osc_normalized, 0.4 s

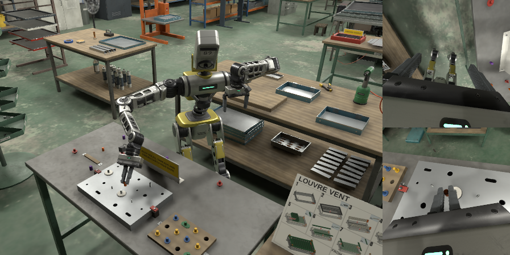R 553 -588 106, 61 -42 -67, -56 -83 0, 12. L 402 34 312, 0 0 -100, 0 -100 0, 110. Base. Camera 1734 -683 1051, -82 29 -50, 33 94 0

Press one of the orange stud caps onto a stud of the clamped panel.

[0.224, 0.167, -0.124, 0.006, 0.000, 0.089, 1.00, 0.000, 0.000, 0.000, 0.000, 0.000, 0.000, -1.00, 0.000, 0.000, 0.000]
